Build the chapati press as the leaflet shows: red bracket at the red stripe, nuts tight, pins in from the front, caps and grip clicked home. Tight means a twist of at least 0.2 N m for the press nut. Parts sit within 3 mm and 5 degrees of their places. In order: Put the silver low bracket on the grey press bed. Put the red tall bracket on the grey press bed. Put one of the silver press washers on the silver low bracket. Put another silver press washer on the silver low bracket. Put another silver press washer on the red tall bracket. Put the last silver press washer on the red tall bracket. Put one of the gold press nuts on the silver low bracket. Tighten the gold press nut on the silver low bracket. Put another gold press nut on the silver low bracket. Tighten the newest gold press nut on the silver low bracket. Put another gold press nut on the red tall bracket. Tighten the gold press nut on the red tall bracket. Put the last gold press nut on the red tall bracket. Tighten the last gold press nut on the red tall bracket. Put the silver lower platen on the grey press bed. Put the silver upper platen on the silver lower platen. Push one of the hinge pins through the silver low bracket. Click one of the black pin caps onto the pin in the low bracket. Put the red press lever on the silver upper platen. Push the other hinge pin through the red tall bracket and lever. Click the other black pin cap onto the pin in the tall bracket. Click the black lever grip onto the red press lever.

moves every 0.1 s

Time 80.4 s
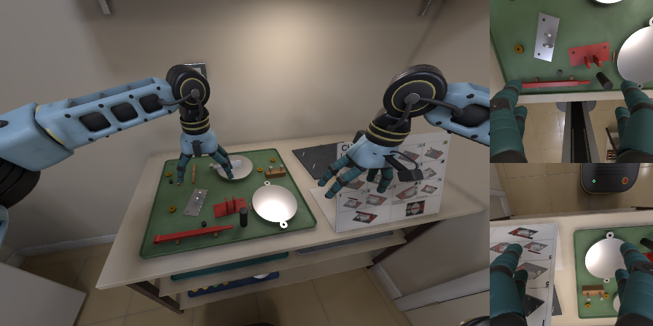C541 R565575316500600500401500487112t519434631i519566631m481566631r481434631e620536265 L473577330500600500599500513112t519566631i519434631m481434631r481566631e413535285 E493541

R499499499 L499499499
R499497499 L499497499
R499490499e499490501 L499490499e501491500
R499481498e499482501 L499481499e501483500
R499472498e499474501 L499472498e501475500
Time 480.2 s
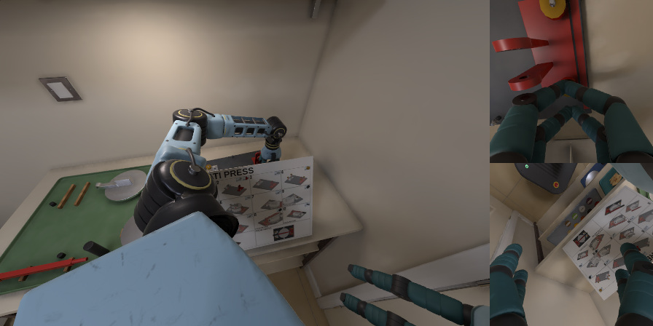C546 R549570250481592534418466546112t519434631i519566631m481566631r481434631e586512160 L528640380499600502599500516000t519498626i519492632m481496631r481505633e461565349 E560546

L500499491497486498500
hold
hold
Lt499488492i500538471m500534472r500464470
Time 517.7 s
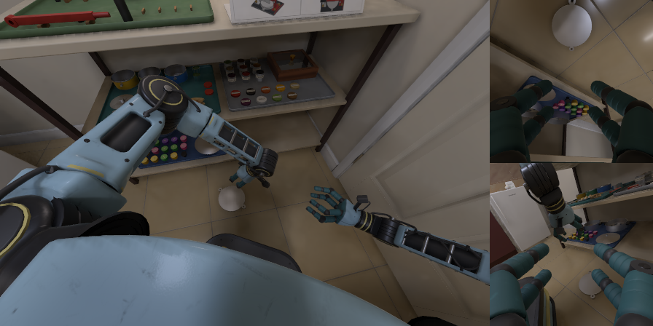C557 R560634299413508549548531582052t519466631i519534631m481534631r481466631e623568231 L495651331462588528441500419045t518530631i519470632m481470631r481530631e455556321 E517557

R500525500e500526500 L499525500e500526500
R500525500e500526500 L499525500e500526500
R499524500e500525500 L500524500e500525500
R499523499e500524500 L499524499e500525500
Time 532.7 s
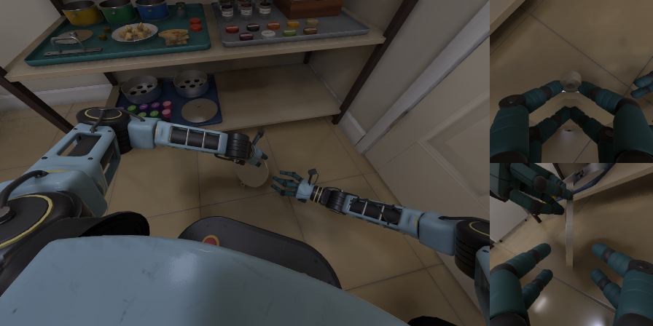C557 R534649325417522551554550567042t519471632i519530631m481530631r481470631e609579254 L512637345531585543577504437016t518515630i519483630m481494629r481503629e422568315 E517557

R470507515499501501500t500504500i500496500m500496500r500504500
R469507517t500503500i500496500m500496500r500504500
R470507517t500512497i500484496m500484496r500516496
R472506517t500503500i500497501m500497501r500503501
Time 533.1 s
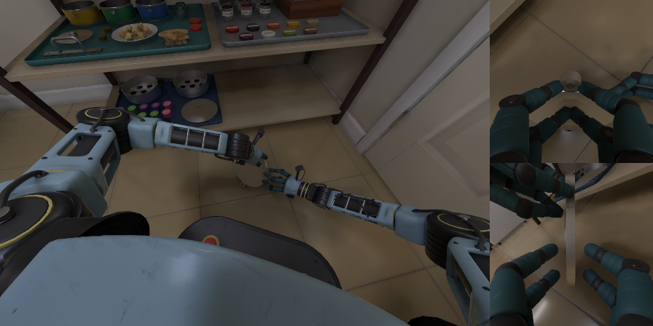C557 R524651331417522551554551567023t519480630i519519629m481519629r481481629e602584259 L512637345531585543577504437016t518515630i519483630m481494629r481503629e422568315 E517557

R477505514t500510497i500485496m500485496r500515496
R482504511t500496502i500506502m500506502r500494502
R489503507
R494501504
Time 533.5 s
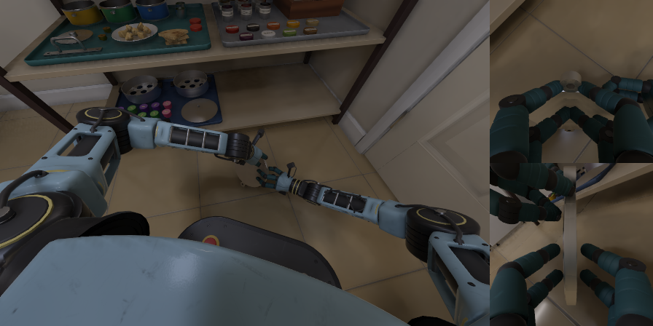C557 R518653334417522551555551567026t519479631i519520630m481520630r481480630e596586263 L512637345531585543577504437016t518515630i519483630m481494629r481503629e422568315 E517557

hold
Rt500499500
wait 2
Rt500505500i500495500m500495500r500505500
hold
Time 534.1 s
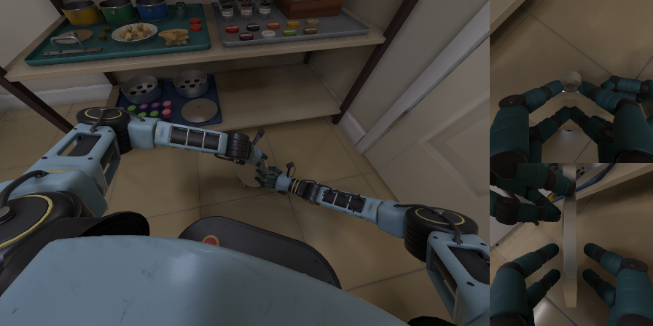C557 R518653335417522551555551566026t519479631i519521631m481521631r481479631e596587263 L512637345531585543577504437016t518515630i519483630m481494629r481503629e422568315 E517557

Rt500505500i500495500m500495500
Rt500505500i500495500m500495500r500505500
Rt500505500i500495500m500495500r500505500
Rt500505500i500495500m500495500r500505500
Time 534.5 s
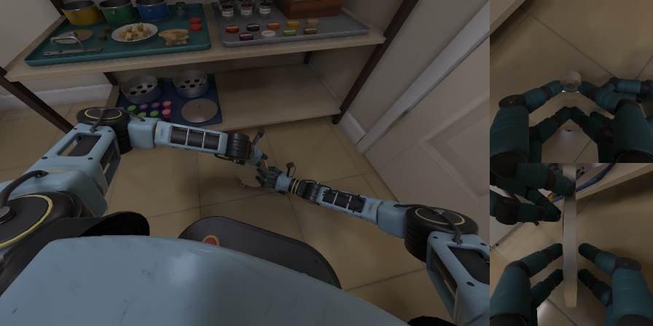C557 R518653335417522551555551566014t519485631i519515631m481515631r481485631e596587263 L512637345531585543577504437016t518515630i519483630m481494629r481503629e422568315 E517557

Rt500505500i500495500m500495500r500505500
Rt500501500i500495500m500495500r500505500
Ri500495500m500495500r500502500 Li501542469
Rt500507497i500491496m500491496r500509496
Rt500519491i500475486m500475486r500526486
Rt500529483i500463473m500463473r500539472
Rt500530481i500461469m500461469r500541468
Rt500529482r500540469
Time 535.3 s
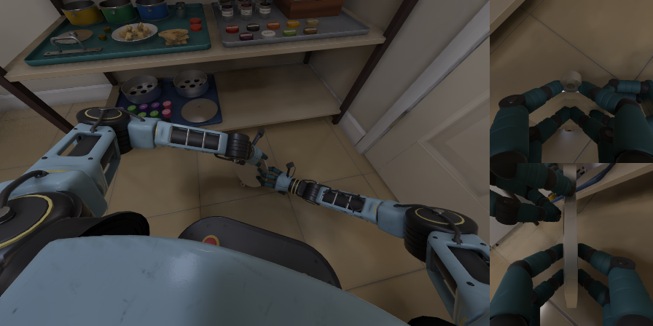C557 R517653335417522551555551566005t519489630i519510631m481510631r481489630e596587263 L512637345531585543577504437016t518515630i519483630m481494629r481503629e422568315 E517557

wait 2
L500499500t500486495i501525488m500521488r500479487
Lt500501500i500501500m500501500r500501500
Lt500502500i500498500m500498500r500502500
Lt500504500i500496500m500496500r500504500
Lt500510500i500489500m500485500r500515500
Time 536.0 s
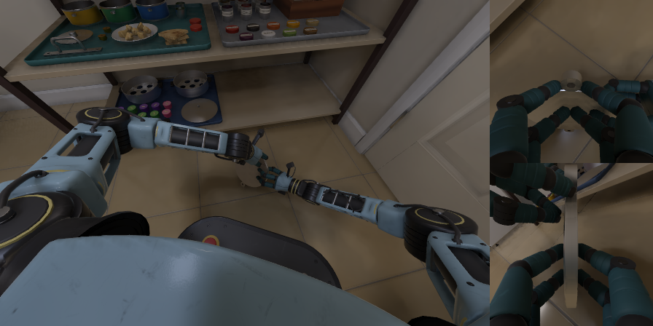C557 R518653335417522551555551566005t519489630i519510631m481510630r481489630e595587263 L512637345531585543578504437023t518519630i519480631m481490630r481507630e422568315 E517557

Lt500514500i500486500m500483501r500520501
L500500500t500509500i500492500m500485501r500518501
Lt500502500i500499500m500491500r500512500
Lm500495500
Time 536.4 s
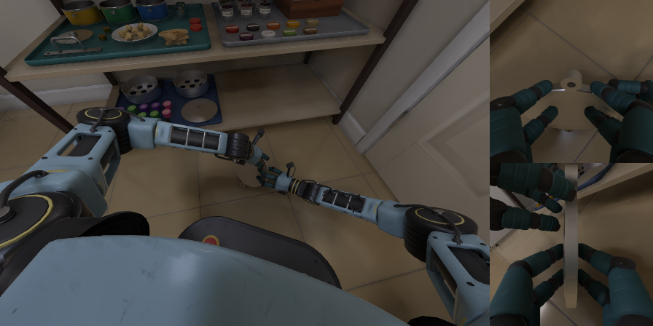C557 R518653335417522551555551566005t519489630i519510631m481510630r481489630e595587263 L512637345531585543578504437042t518529631i519471631m481474631r481526631e422569315 E517557

Lr500503500
hold
hold
L503493503
R500498499 L506486506500500501500
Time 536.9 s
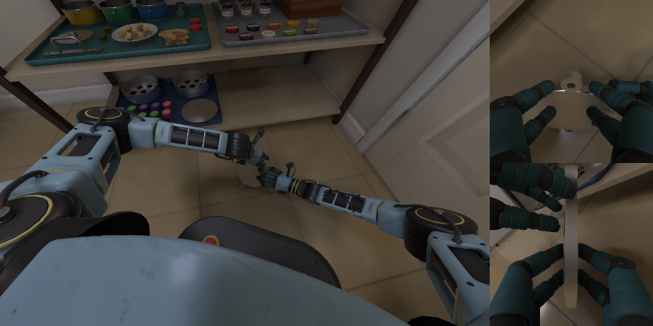C557 R518653335417522551555551566005t519489630i519510631m481510630r481489630e596587263 L512636346531585543578504437040t518528631i519472631m481473631r481528631e422568315 E517557

R500493499501499499500 L506478507498499503500
R499485500502498499500 L504473505495499505500
R499477500504496498500 L500468503494497505500
R498471501506495498500 L497464500494495505500
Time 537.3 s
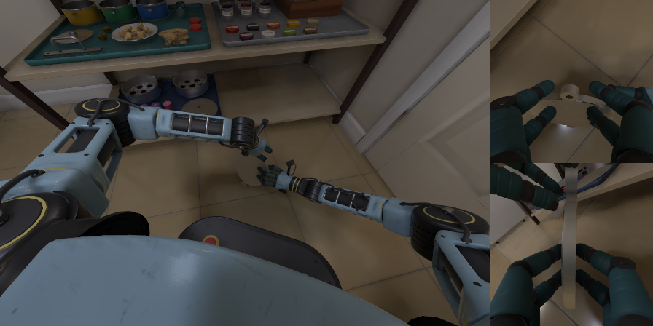C557 R517649334417524550554549568005t519489630i519510631m481510630r481489630e597584263 L513627347526588540579504439040t518528631i519472631m481473631r481528631e424564317 E517557

R497467501508493497500 L494462497496493504500
R496465502509492497500 L491460495497492504500e501479504
R496462502511491497500 L489458492498490503500
R495461502511490496500 L487456491499489502500
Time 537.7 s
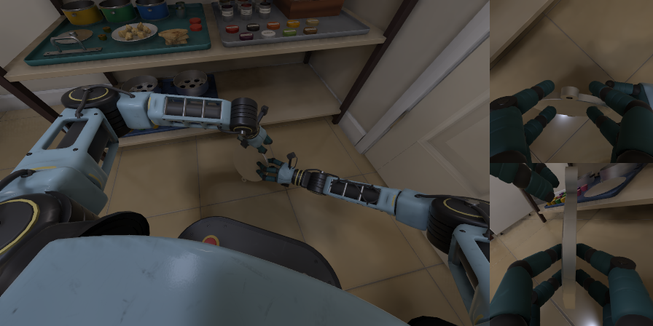C557 R516638335413523544550539577005t519489630i519510631m481510630r481489630e601577265 L510614346519590538584505446040t518528631i519472631m481473631r481528631e424558318 E517557

R494459502512489496500 L486455489500488501500
R494458502512488495500 L486455488500488501500
R494457502513488496500e501468513 L485455487500488500500
R493457503513488496500t500528483i500461469e499467513 L486455487499487500500
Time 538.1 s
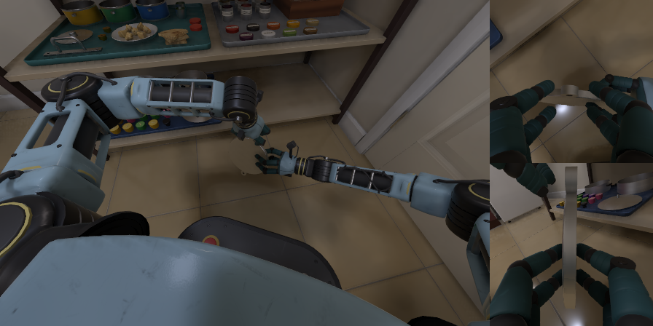C557 R514624335410524536541525588005t519489630i519510631m481510630r481489630e603567268 L505599342514590541591505458039t518528631i519472631m481473631r481528631e422552318 E517557

R493458503513488496500e498469511 L486456487499488499500
R493459502512488495500 L487457488499488499500
R494460502511489496500 L488459488498489499500
R494462501510491496500 L489462489497490499500
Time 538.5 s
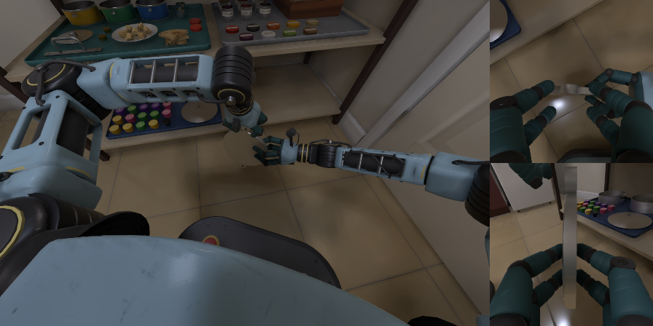C557 R512612336407526527530510595005t518489630i519510631m481510630r481489630e603556271 L501586338510591541595503470039t518528631i519473631m481473631r481528631e420546318 E517557

R495464502509492497500 L491468490495491500500
R496467501508493498500 L493475492494492500500
R497470501506495499500 L495481494492494501500
R498475500504496500500 L496486496491496501500
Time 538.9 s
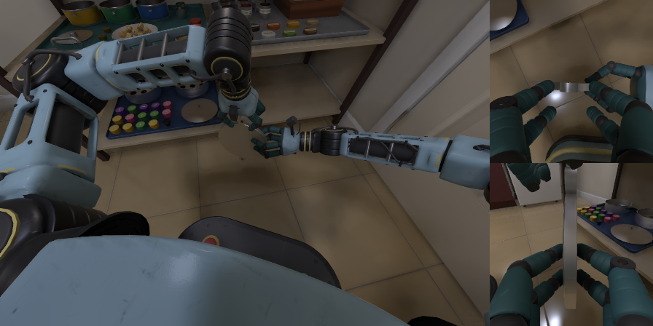C557 R510602336406527522523501597005t518489630i519510631m481510630r481489630e602548272 L498577335507594535598501478039t518528631i519473631m481473631r481528631e420543317 E517557

R499482500 L498491497493498501500
hold
L500498499
hold
hold
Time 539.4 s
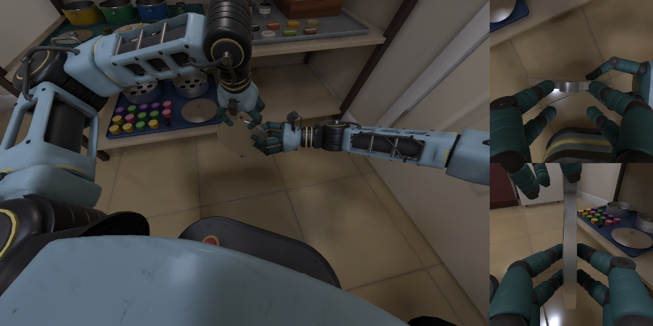C557 R510599336406527521522501598005t518489630i519510631m481510630r481489630e602545272 L498576335506595530598501479039t518528631i519472631m481473631r481528631e421542318 E517557

R500497500
R500495500501500502500 L500496500
R500491500e500495500 L500492499e500492500
R500486499e500489500 L500486499e500486500
R501480499e500483500 L500482499e499481500
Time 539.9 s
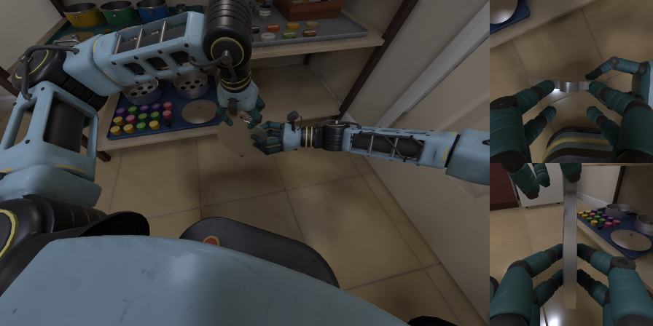C557 R510599336406526521522500598005t518489630i519510631m481510630r481489630e602546272 L498576335506595530598501479039t518528631i519472631m481473631r481528631e421542317 E517557

R501476499e501480500 L500478499e500478500
R501472500e501476500 L500474500e500474500
R500468500e501472500 L500469499e500471500
R500464500e501469499 L500465500e501469500
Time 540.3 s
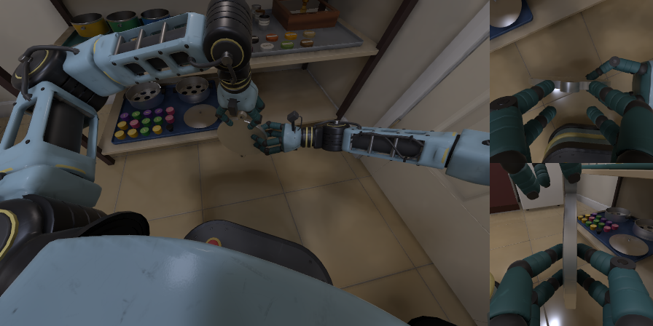C557 R510598336406526521522500598005t518489630i519510631m481510630r481489630e602547272 L498576335506595530598501479039t518528631i519472631m481473631r481528631e421543317 E517557

R500463499e501469499 L500464499e501470500
R500467499e501473499 L500469499e501473500
R500473499e501477499 L500474499e500476500
R500475499e501480500 L500476500e500477500
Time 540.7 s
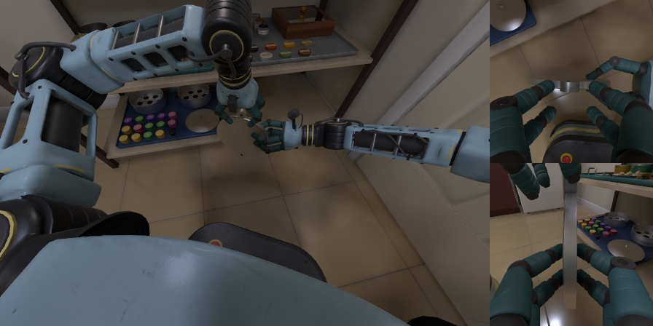C557 R510597336406527521522500598005t518489630i519510631m481510630r481489630e602545272 L498574335506595530598501479039t518528631i519472631m481473631r481528631e421541317 E517557

R500474499e501478500 L500475500e500476500
R500473499e501477500 L500474499e500475500
R500471499e501476500 L500473499e500474500
R500472500e501476500 L500473499e500474500
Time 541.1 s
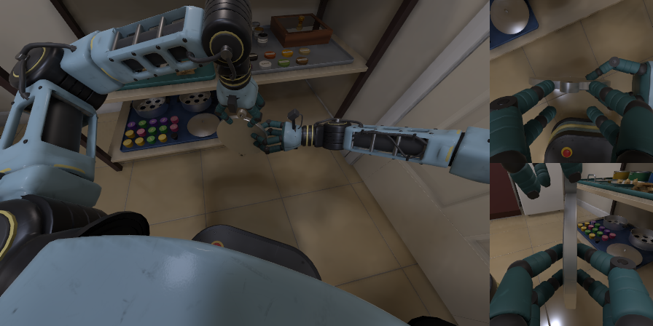C557 R510597336406527521522500598005t518489630i519510631m481510630r481489630e602545272 L498574335506595530598501479039t518528631i519472631m481473631r481528631e421542317 E517557

R500470500e501475500 L500472499e500473500
R500470499t500527484i500461468m500462471r500540468e501473500 L500471499e500472500
R500468499e501472499 L500470499e500471500
R501469499e501473499 L500471499e500472500
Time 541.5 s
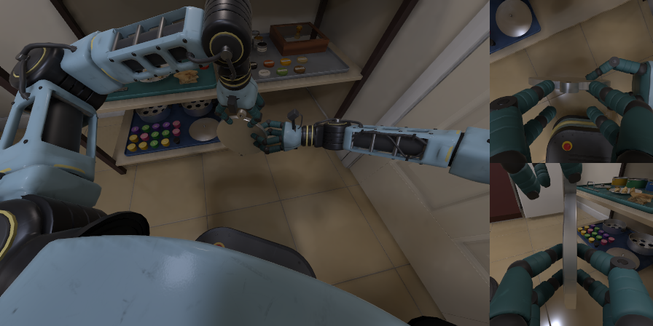C557 R510597336406527521522500598005t518489630i519510630m481510630r481489630e602545272 L498574335506595530598501479039t518528631i519472631m481473631r481528631e421542317 E517557

R501471499e501475500 L500472499e500474500
R500472499e500476500 L500473499e500474500
R500473499e500477500 L500474499e501475500
R500475499e500479500 L500476499e501477500
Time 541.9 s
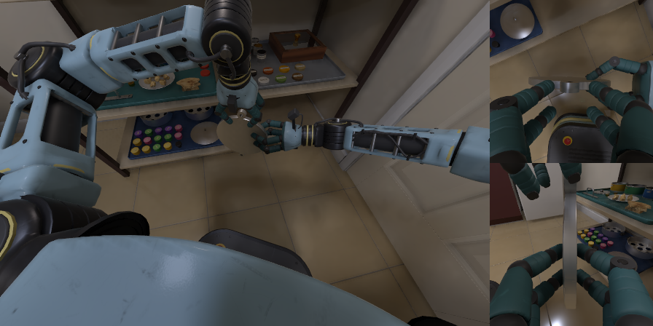C557 R510596336406526521522500598005t518489630i519510630m481510630r481489630e602545272 L498574334506595530598501479039t518528631i519472631m481473631r481528631e421541317 E517557

R500476499e501481500 L500477499e501479500
R500478499e501482500 L500479499e500480501
R500475500e501479500 L500476499e500477501
R501471500e501475500 L500472499e500473500
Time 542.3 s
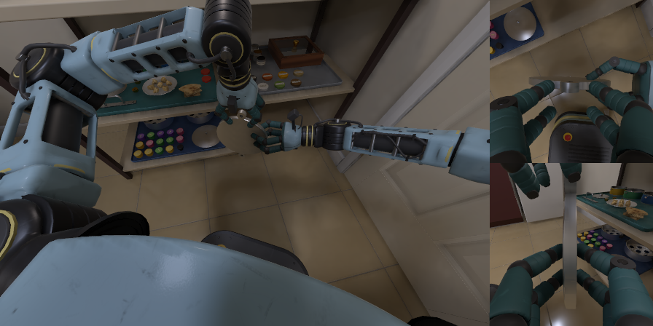C557 R510597336406527521522500598005t518489630i519510630m481510630r481489630e602545272 L498574334506595530598501479039t518528631i519473631m481473631r481528631e421542317 E517557

R500469499e501473500 L500470499e501472500
R500469499e501473500 L500471499e501472500
R500469499e501473500 L500471499e501472500
R500469499e501473500 L500471499e500472500
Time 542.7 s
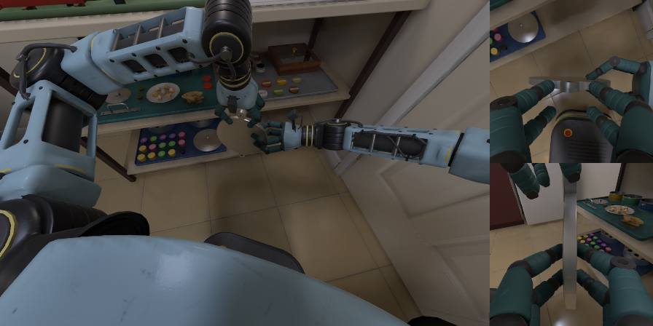C557 R510597336406527521522500598005t518489630i519510630m481510630r481489630e602545272 L498574334506595530598501479039t518528631i519472631m481473631r481528631e421542317 E517557

R500469499e501473500 L500470499e500471500
R500469499e501473500 L500471499e500471500
R501468499e501472500 L500470499e501471500
R501469499e501473500 L500470499e501472500
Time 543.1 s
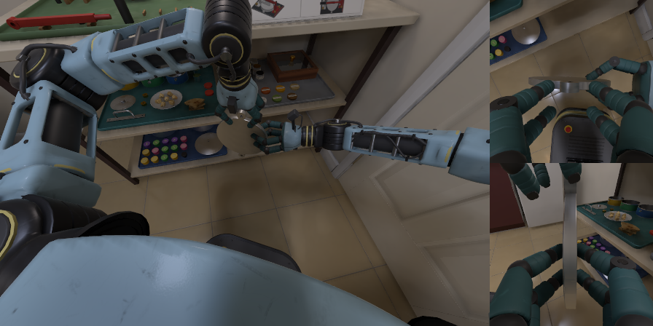C557 R510597336406527521522500598005t518489630i519510630m481510630r481489630e602546272 L498574334506595530598501479039t518528631i519473631m481473631r481528631e421542317 E517557

R500471499e500475500 L500472499e500473500
R500475499e500478500 L500476499e500476500
R500480499e500482501 L500481499e500479500
R500485499e500487500 L500486499e500484500
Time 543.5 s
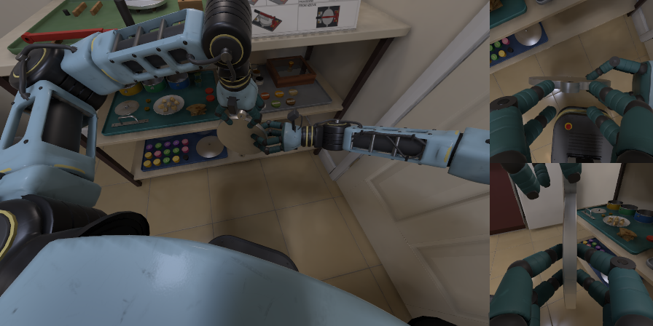C557 R510598336406526521522500598005t518489630i519510630m481510630r481489630e602545272 L498575334506595530598501479039t518528631i519472631m481473631r481528631e421542317 E517557

R500490499e500492500 L500491499e500490500
Re500497500 L500495499
hold
hold
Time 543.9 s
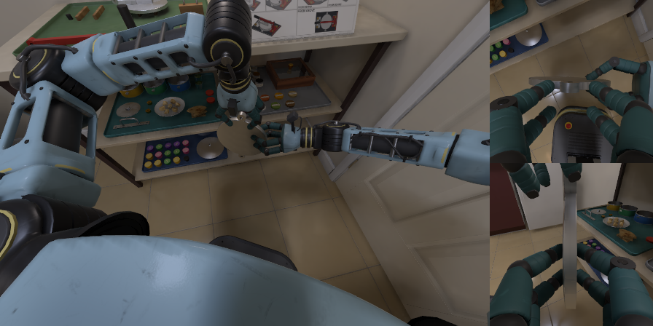C557 R510599336406526521522500598005t518489630i519510630m481510630r481489630e602545272 L498576334506595530598501479039t518528631i519472631m481473631r481528631e420541317 E517557

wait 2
R500496499 L500498499
R500494499 L500496499
R501490499e501495499 L500492499e500494500
R501485499e501490499 L500487498e501489501
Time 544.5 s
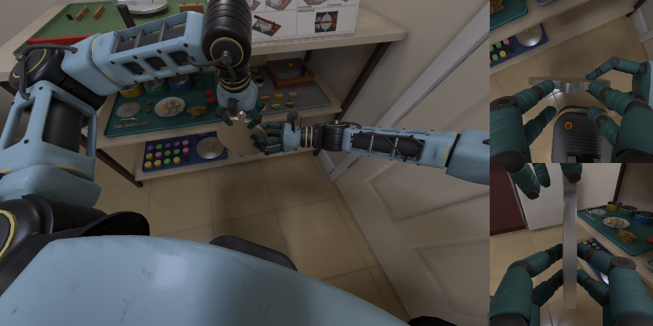C557 R510598336406527521522500598005t518489630i519510630m481510630r481489630e602545272 L498575334506595530598501479039t518528631i519472631m481473631r481528631e420541317 E517557

R501480498e501484500 L500482498e500483500
R500476498e501481500 L500477498e501480501
R500473499e500477500 L500474499e501476500
R500468499e501474499 L500469499e502474500
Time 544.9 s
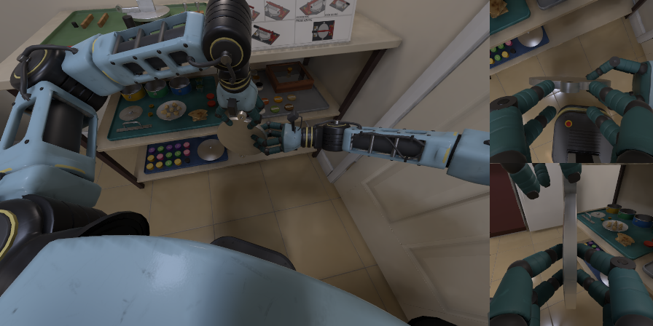C557 R510598336406527521522500598005t518489630i519510630m481510630r481489630e602545272 L498575334506595530598500479039t518528631i519472631m481473631r481528631e420541317 E517557

R500471499e501476499 L500472499e501476500
R500472499e501478499 L500474499e501478501
R500473499e501478500 L501474499e501476501
R500470499e501475500 L501472499e501473500
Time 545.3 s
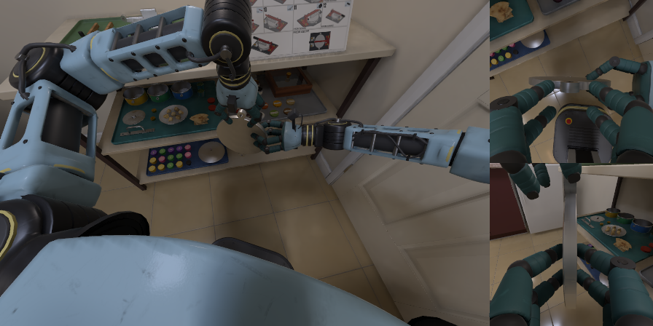C557 R510597336406527521522500598005t518489630i519510630m481510630r481489630e602544272 L498574334506595530598501479039t518528631i519472631m481473631r481528631e421541317 E517557

R500473498e500477500 L500474498e500475500
R500475498e500478500 L500476498e500477500
R501476499e500480500 L500477499e500478501
R501473499e500477500 L500474499e500475501
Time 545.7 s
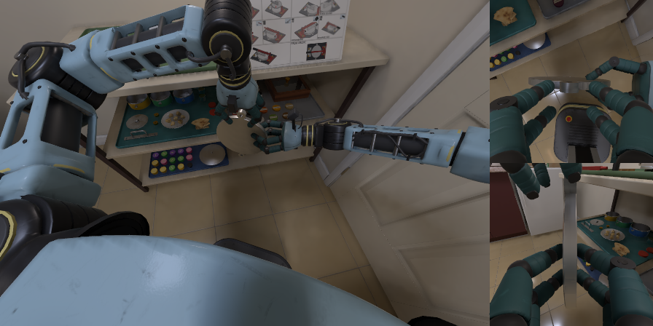C557 R510597336406526521522500598005t518489630i519510630m481510630r481489630e602544272 L498574334506595530598501479039t518528631i519472631m481473631r481528631e421540317 E517557

R501471499e501475500 L500472499e500473500
R500469499e500474500 L500470498e500472500
R500472499e500476500 L500473499e500475500
R500474499e500479500 L500476499e500477500
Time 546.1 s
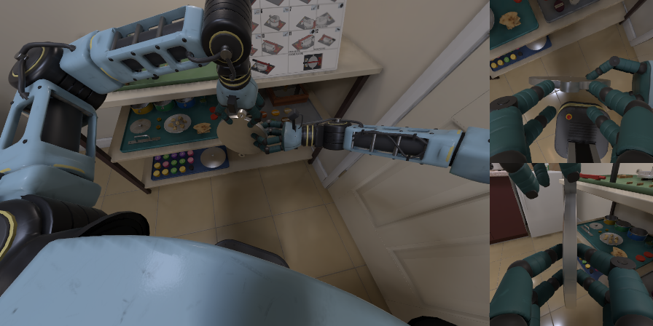C557 R510597336406526521522500598005t518489630i519510630m481510630r481489630e602544272 L498574334506595530598501479039t518528631i519472631m481473631r481528631e421540317 E517557

R500477498e500481500 L500479499e500479500
R500477498t500527485i500461467e501482500 L500479499e500480500
R500476498e501480500 L500477498e501479501
R500472499e500477500 L500473498e501476501
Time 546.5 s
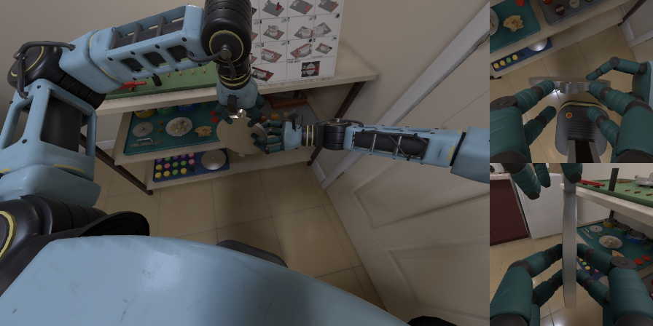C557 R510597336406527521522500598005t518489631i519510630m481510630r481489630e602544272 L498574334506595530598501479039t518528631i519472631m481473631r481528631e421540317 E517557

R500471499e500475500 L500472498e500473501
R500470499e500473500 L500471499e500472500
R500471498e500475500 L500473499e500474500
R500473499e500477500 L500475499e501476500
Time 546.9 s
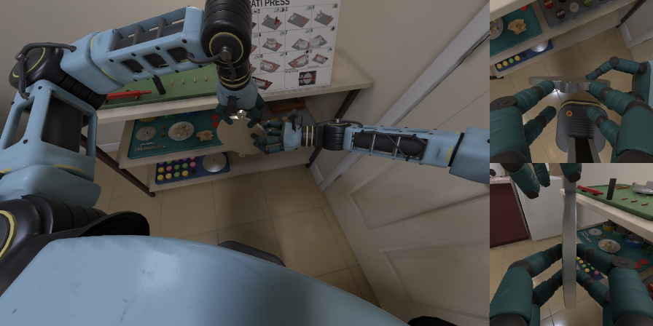C557 R510597336406526521522500598005t518489631i519510630m481510630r481489630e602544272 L498574334506595530598501479039t518528631i519472631m481473631r481528631e421541317 E517557

R500474499e501479500 L500476499e501478500
R501475499e501479500 L500476498e501478500
R501476498e501480500 L500477498e500478500
R501476498e500480500 L500477498e500477501
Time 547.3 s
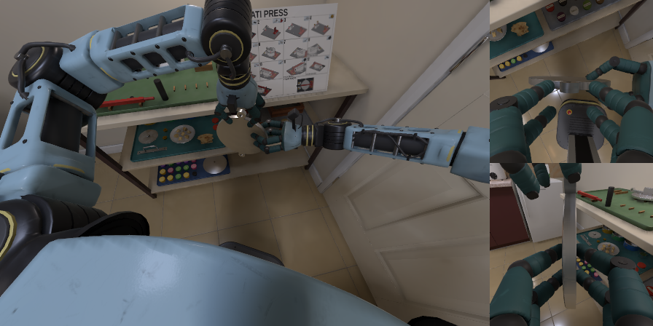C557 R510597336406527521522500598005t518489631i519510630m481510630r481489630e602544271 L498574334506595530598501479039t518528631i519472631m481473631r481528631e421540317 E517557

R500473498e500477500 L500474499e500475500
R500474499e500478500 L500475499e500476501
R500471499e500476500 L500473498e500475501
R500471499e500475500 L500472498e501474501
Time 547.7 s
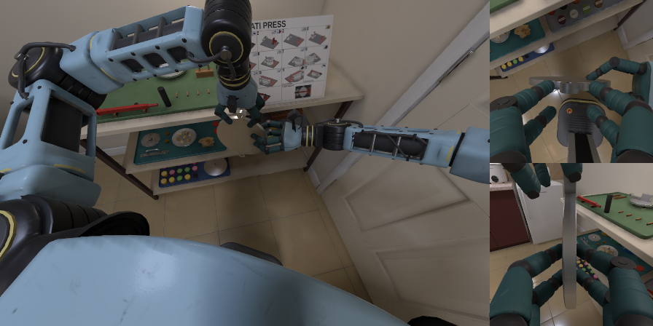C557 R510597336406527521522500598005t518489631i519510630m481510630r481489630e602544272 L498574334506595530598501479039t518528631i519472631m481473631r481528631e421541317 E517557

R500469499e500473500 L500471498e501472500
R500472498e500476500 L500474498e501475500
R500475498e500479500 L500477499e501478500
R500477498e501481500 L500478499e501480501
